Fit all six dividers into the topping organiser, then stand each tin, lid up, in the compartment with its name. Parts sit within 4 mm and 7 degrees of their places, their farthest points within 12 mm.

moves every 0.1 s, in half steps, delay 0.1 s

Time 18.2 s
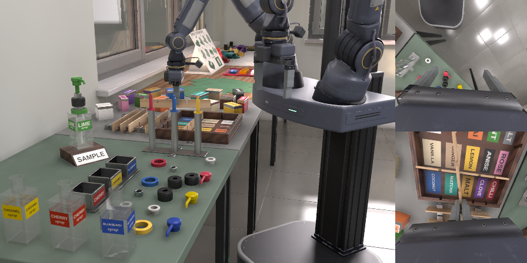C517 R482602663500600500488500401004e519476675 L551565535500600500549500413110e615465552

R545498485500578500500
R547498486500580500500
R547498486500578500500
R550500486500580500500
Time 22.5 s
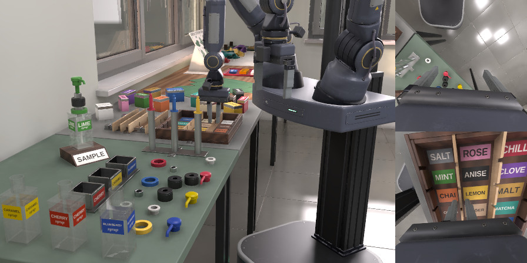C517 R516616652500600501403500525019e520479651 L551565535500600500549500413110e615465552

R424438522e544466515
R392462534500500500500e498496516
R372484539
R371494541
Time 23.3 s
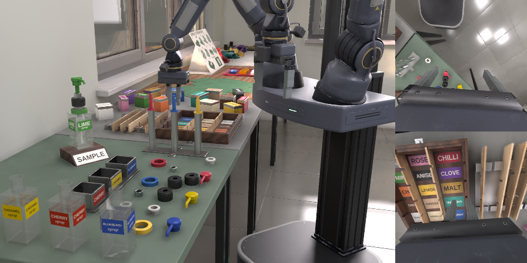C517 R476604664501600500403501525022e518480655 L551565535500600500549500413110e615465552

R442530518
R470532509
R490522503
R497510500
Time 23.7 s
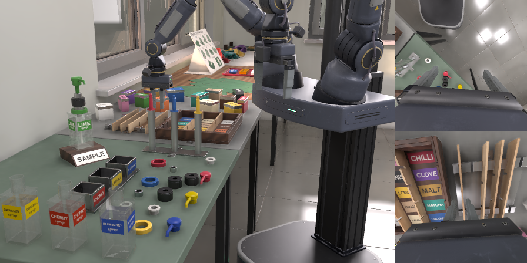C517 R462609668501600500403501525022e509489657 L551565535500600500549500413110e615464552

hold
R502500501499500502500
hold
hold
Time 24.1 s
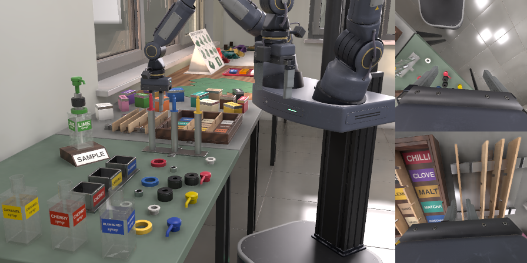C517 R462611668500600500403500525022e508490657 L551565535500600500549500413110e615464552

R503524500
R501548498
R500558500
R500544500
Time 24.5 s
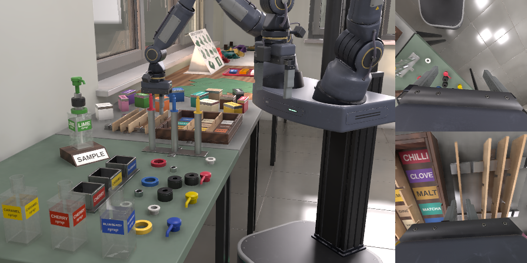C517 R462616668500600500403500525022e505493657 L551565535500600500549500413110e615465552

R502524501
R502506501
hold
R503500500500500500478
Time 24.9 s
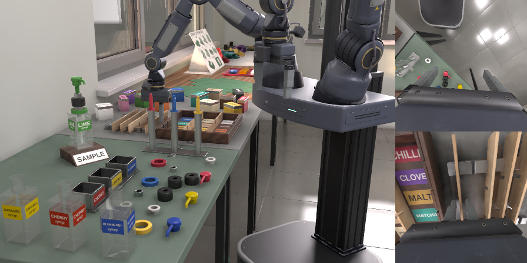C517 R461622668500600500403500525022e503497657 L551565535500600500549500413110e615464552

hold
hold
hold
hold
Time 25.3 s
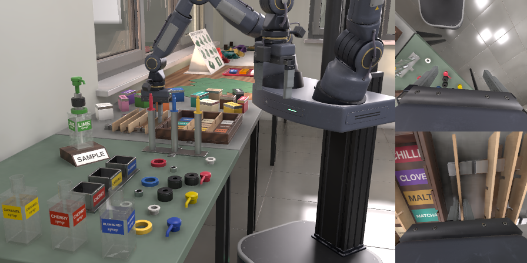C517 R462622668500600500403500525005e502497657 L551565535500600500549500413110e615464552

hold
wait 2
R502480501
R502460501
R503438500
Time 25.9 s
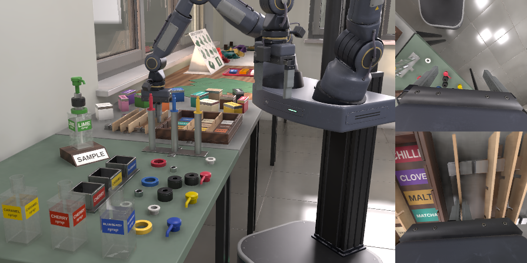C517 R462621668500600500403500525004e503497657 L551565535500600500549500413110e615465552

R508426493500496500500
R527428475500472500500
R549440457500446500500
R561462449500432500500
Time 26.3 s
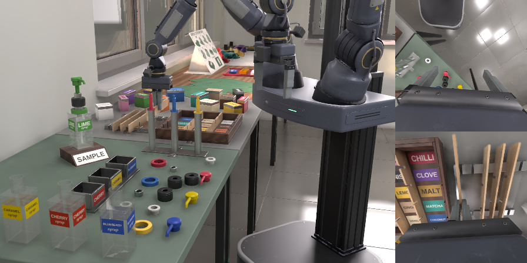C517 R464607666500600499402500518004e511486657 L551565535500600500549500413110e615464552

R561480449500424500500
R558494449500422500500
R554498451500424500500
R556500452500422500500
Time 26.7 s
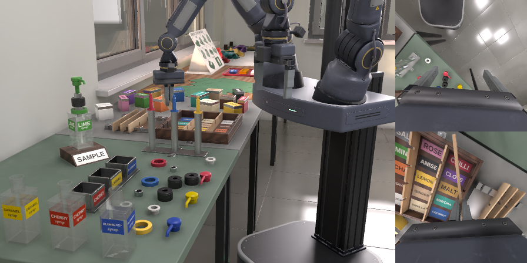C517 R475602656500600500406500467004e519478657 L551565535500600500549500413110e615465552

R554500454500424500500
R557500451500424500500
R559502447500426500500
R562510447498432499500
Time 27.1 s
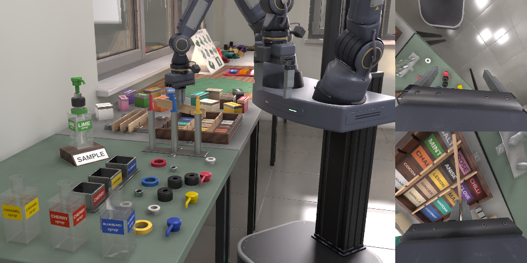C517 R487603646500600500437500422004e523475657 L551565535500600500549500413110e615465552

R558518449498442499500
R543526465500464500500
R525528481500486500500
R511520493
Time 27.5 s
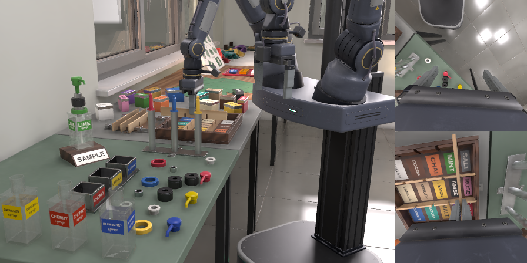C517 R498606636500600500473500404004e524476652 L551565535500600500549500413110e615465552

R503510500
hold
hold
hold
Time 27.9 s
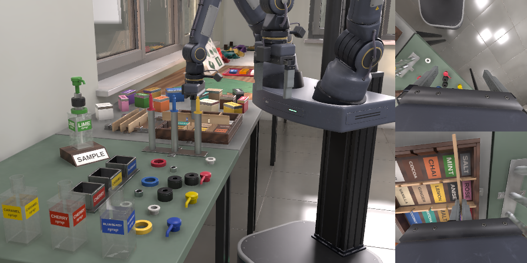C517 R499609635501600499474500403004e522477651 L551565535500600500549500413110e615465552

R500506500
R500514500
R500522500
R502526501
R502530501
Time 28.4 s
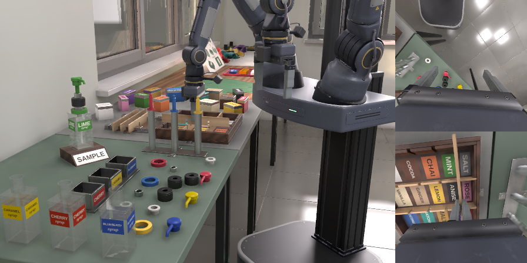C517 R499612635501600499474500403004e521479649 L551565535500600500549500413110e615465552

R502530501
R502528501
R500530500
R502528501
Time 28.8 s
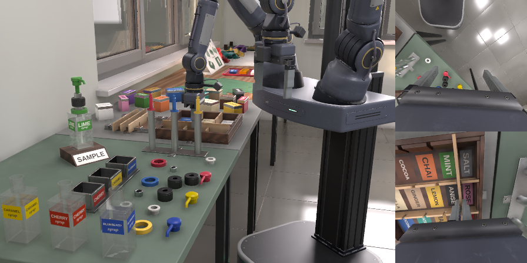C517 R499618635501600500474500403004e517484647 L551565535500600500549500413110e615464552

R503526500502500501500
R502518501
hold
hold
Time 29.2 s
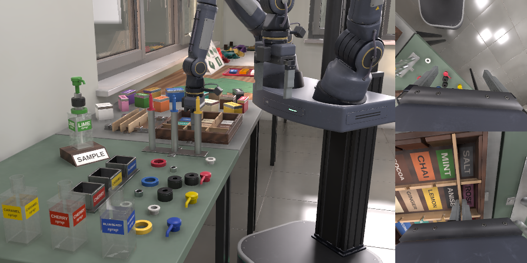C517 R499621635500600500474500403004e515486644 L551565535500600500549500413110e615464552

R502506501498500499515
R502502501
R502500501
hold
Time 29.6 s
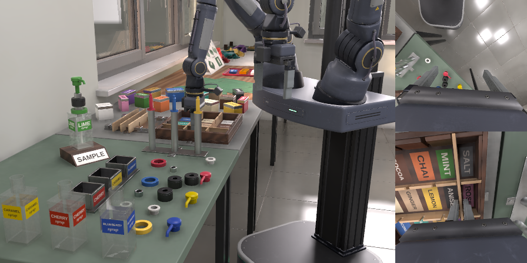C517 R499621635500600500474500403018e515486645 L551565535500600500549500413110e615465552

hold
hold
hold
hold
R502476501
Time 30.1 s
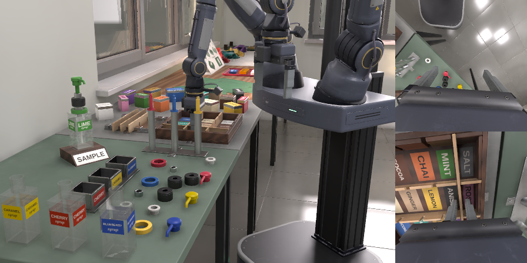C517 R499621635500600500474500403019e515486645 L551565535500600500549500413110e615465552

R499450502500498500500
R486426512500486500500
R466422527500470500503
R434438548500444500500
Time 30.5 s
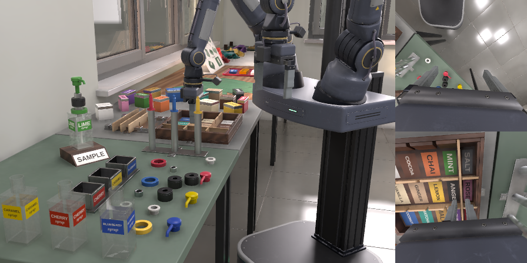C517 R497610636500600500480500402019e520480650 L551565535500600500549500413110e615464552

R412462566500424500500
R405484572502414501500
R406494571502410501500
R410500566502408501500
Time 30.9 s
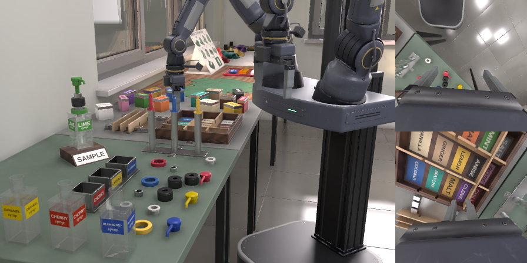C517 R479604649500600500533500406022e517478668 L551565535500600500549500413110e615465552

R410500566500408500500
R406500568500410500500
R406504568499416502500
R415512563500430503500
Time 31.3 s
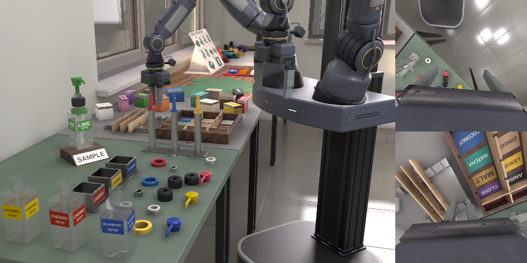C517 R459604663501600500583499445022e509486682 L551565535500600500549500413110e615464552

R429520554500448503500
R453528534502470501500
R476532517500488500500
R492524507
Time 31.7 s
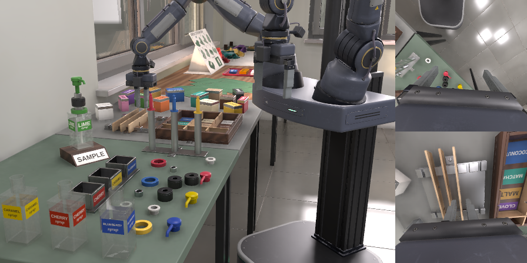C517 R446609672501600500596500474022e503496689 L551565535500600500549500413110e615464552

hold
R503500500
hold
hold
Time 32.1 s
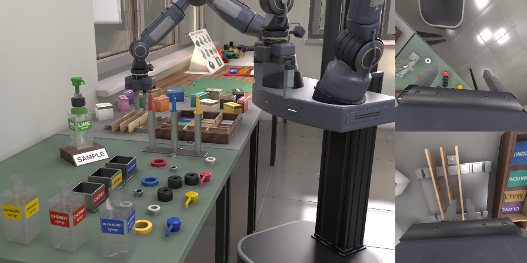C517 R446611673500600500597500474022e501499689 L551565535500600500549500413110e615464552

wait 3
R503498500
hold
hold
R502524497
R504546495
R504554498
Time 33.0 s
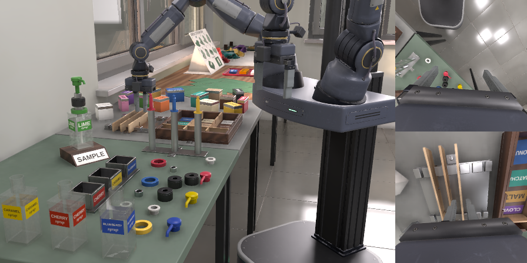C517 R446614672500600500597500474022e501500689 L551565535500600500549500413110e615464552

R500540500
R502524501
hold
hold
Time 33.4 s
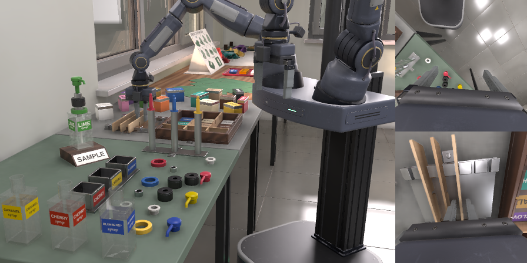C517 R446622672500600500597500474022e497506688 L551565535500600500549500413110e615464552

R503498500500498500478
R501498498
hold
hold
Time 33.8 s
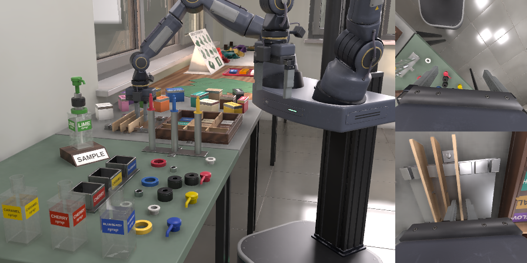C517 R446622672500600500597500475014e497506688 L551565535500600500549500413110e615464552

hold
hold
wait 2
R503480500
R503458500
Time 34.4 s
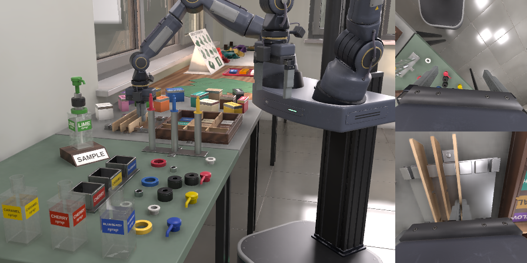C517 R446622672500600500597500475004e497506688 L551565535500600500549500413110e615464552

R504434498
R512424494500506500500
R542428482500528500500
R574442467500552500500
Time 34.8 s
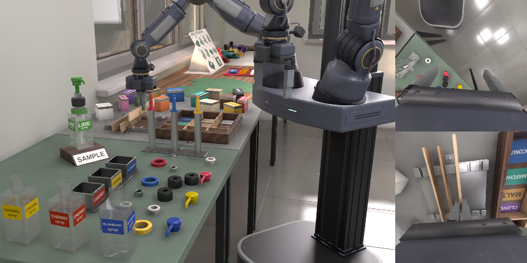C517 R447609671500600500596500472004e502498689 L551565535500600500549500413110e615464552

R592462458500570500500
R592482458500576500500
R588496460498580499500
R585498460498582499500
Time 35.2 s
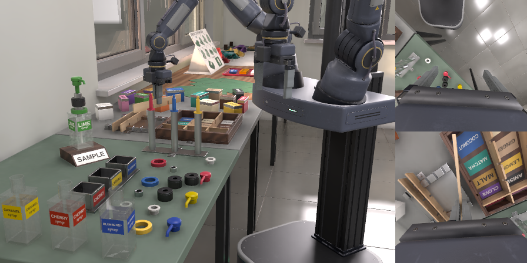C517 R465602663500600500571500429004e511484683 L551565535500600500549500413110e615465552

R584500462498580499500
R585498460500580500500
R589500458501580498500
R592502458500578497500
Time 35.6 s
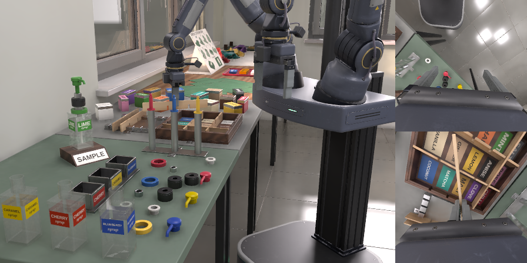C517 R483602655500600500521500402004e518477674 L551565535500600500549500413110e615465552

R587510461498566499500
R578518465500554500500
R557526473500532500500
R534530486500514500500
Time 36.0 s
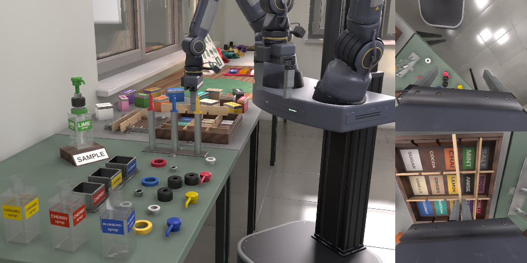C517 R499605647500600500477500403004e524473662 L551565535500600500549500413110e615465552

R514522496
hold
hold
hold
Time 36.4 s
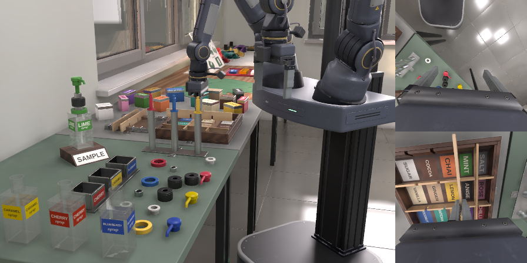C517 R502609646500600500475500403004e522475657 L551565535500600500549500413110e615465552

R502500501
hold
R500508503
R499516504
R499522502
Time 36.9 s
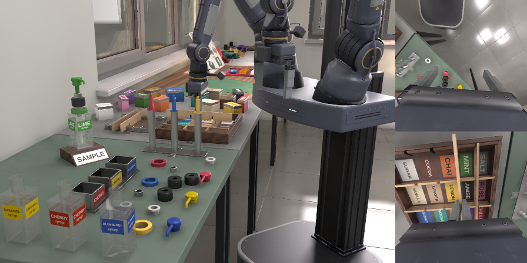C517 R502610646500600500475500403004e522476657 L551565535500600500549500413110e615465552

R502526501
R502528501
R502528501
R500530500
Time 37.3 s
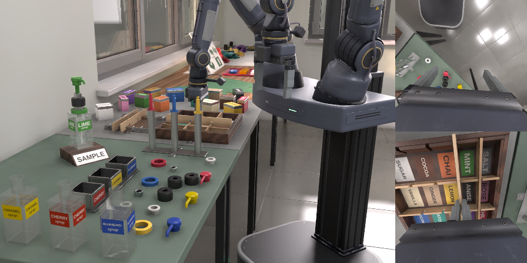C517 R502615646500600500475500403004e518480655 L551565535500600500549500413110e615464552

R503530500
R503528500
R503524500
R503516500
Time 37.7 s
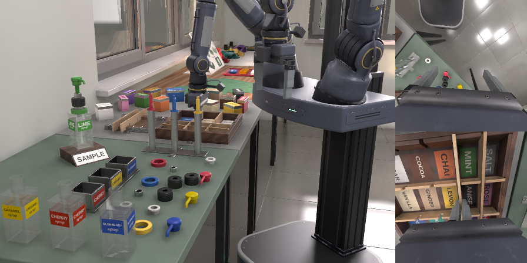C517 R502621646501600500475500403004e514484653 L551565535500600500549500413110e615465552

hold
hold
R503506500500500500515
R501502498
R503500500
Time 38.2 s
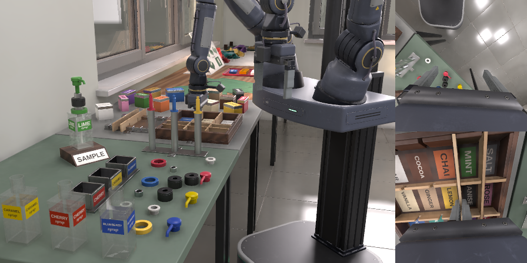C517 R502621646500600500475500403004e513485653 L551565535500600500549500413110e615465552

hold
hold
hold
hold
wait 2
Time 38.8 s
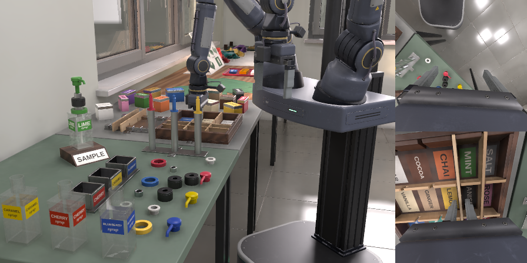C517 R502621646501600500475500403019e513485652 L551565535500600500549500413110e615465552

hold
R499500502
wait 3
R502474501
R498448503500502500500
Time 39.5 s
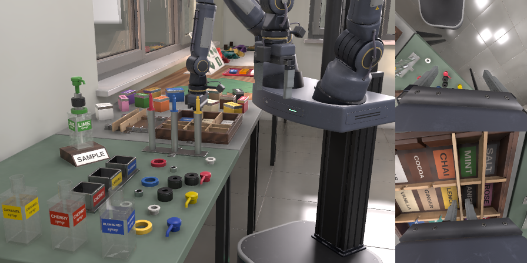C517 R502621646501600500475500403019e513485653 L551565535500600500549500413110e615465552

R483424509500512500500
R461420520500528500503
R426438536500554500500
R395462549500574500500
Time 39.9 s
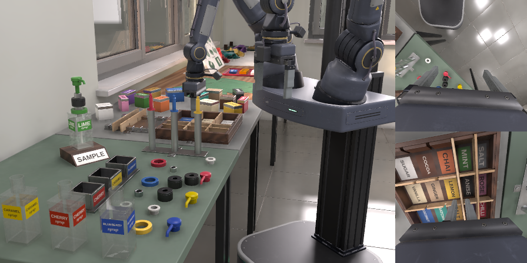C517 R498608648500600500466500406019e522476659 L551565535500600500549500413110e615464552

R381484554500588500500e468524515
R387496553500590500500
R387500553500596500500
R389500553500592500500
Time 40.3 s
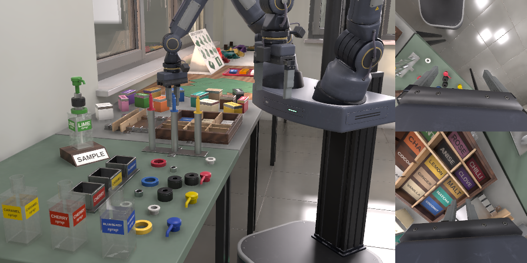C517 R475603658501600500419500441022e517479663 L551565535500600500549500413110e615465552

R385500552502590501500
R384504554502584501500
R397512546500566503500
R414520542500550503500
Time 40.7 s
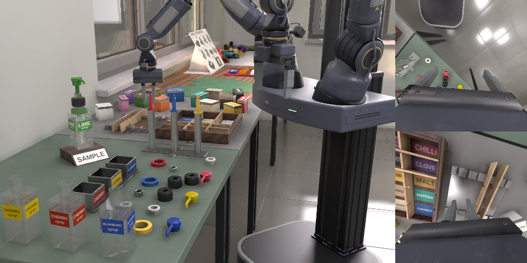C517 R451603668501600500400501500022e507490661 L551565535500600500549500413110e615465552

R443528527500530503500
R469532514
R489524504499502502500
hold
